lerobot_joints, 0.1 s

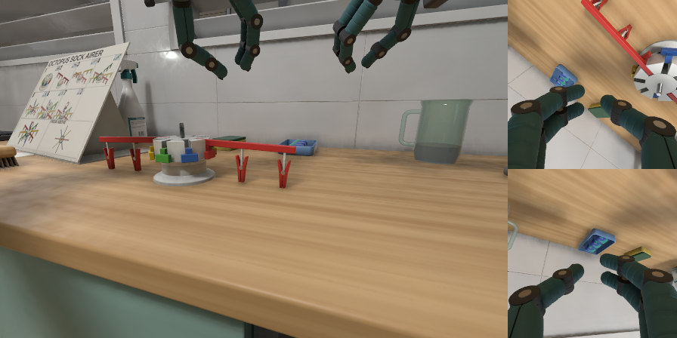R joints 106 72 -58 115 67 -80 -34, 593 -168 1081, 69 9 -72, -20 98 -7, 18, tips 0 -18 146, 12 17 147, -12 17 147. L joints 110 56 -59 113 72 -81 11, 552 33 1067, 56 -27 -78, -19 88 -44, 17, tips 0 18 145, 12 -17 146, -12 -17 146. Torso joints 419. Base. Head 0 14. Camera 194 0 1000, 97 0 -25, 0 -100 0
{"right_j1.pos": 106.1, "right_j2.pos": 72.2, "right_j3.pos": -58.4, "right_j4.pos": 115.2, "right_j5.pos": 67.4, "right_j6.pos": -79.7, "right_j7.pos": -33.7, "right_grip.pos": 14, "right_thumb_x.pos": 0.0, "right_thumb_y.pos": -18.2, "right_thumb_z.pos": 145.5, "right_index_x.pos": 11.5, "right_index_y.pos": 16.6, "right_index_z.pos": 146.6, "right_middle_x.pos": -11.5, "right_middle_y.pos": 16.9, "right_middle_z.pos": 146.6, "left_j1.pos": 109.9, "left_j2.pos": 56.3, "left_j3.pos": -58.6, "left_j4.pos": 112.8, "left_j5.pos": 71.7, "left_j6.pos": -81.3, "left_j7.pos": 11.3, "left_grip.pos": 14, "left_thumb_x.pos": 0.0, "left_thumb_y.pos": 17.8, "left_thumb_z.pos": 145.3, "left_index_x.pos": 11.5, "left_index_y.pos": -16.7, "left_index_z.pos": 146.3, "left_middle_x.pos": -11.5, "left_middle_y.pos": -16.8, "left_middle_z.pos": 146.5, "t1.pos": 418.9, "forward.pos": 0.0, "left.pos": 0.0, "turn_left.pos": 0.0, "pan.pos": 0.0, "tilt.pos": 14.3}

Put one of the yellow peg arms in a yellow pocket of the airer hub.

{"right_j1.pos": 106.0, "right_j2.pos": 72.2, "right_j3.pos": -58.4, "right_j4.pos": 115.3, "right_j5.pos": 67.3, "right_j6.pos": -79.7, "right_j7.pos": -33.6, "right_grip.pos": 14, "right_thumb_x.pos": 0.0, "right_thumb_y.pos": -18.5, "right_thumb_z.pos": 145.5, "right_index_x.pos": 11.5, "right_index_y.pos": 16.8, "right_index_z.pos": 146.6, "right_middle_x.pos": -11.5, "right_middle_y.pos": 17.0, "right_middle_z.pos": 146.5, "left_j1.pos": 110.6, "left_j2.pos": 55.1, "left_j3.pos": -59.4, "left_j4.pos": 115.6, "left_j5.pos": 67.1, "left_j6.pos": -80.1, "left_j7.pos": 10.1, "left_grip.pos": 14, "left_thumb_x.pos": 0.0, "left_thumb_y.pos": 17.9, "left_thumb_z.pos": 145.3, "left_index_x.pos": 11.5, "left_index_y.pos": -15.9, "left_index_z.pos": 146.3, "left_middle_x.pos": -11.5, "left_middle_y.pos": -16.0, "left_middle_z.pos": 146.5, "t1.pos": 418.9, "forward.pos": 0.0, "left.pos": -0.2, "turn_left.pos": 0.0, "pan.pos": 0.0, "tilt.pos": 14.3}
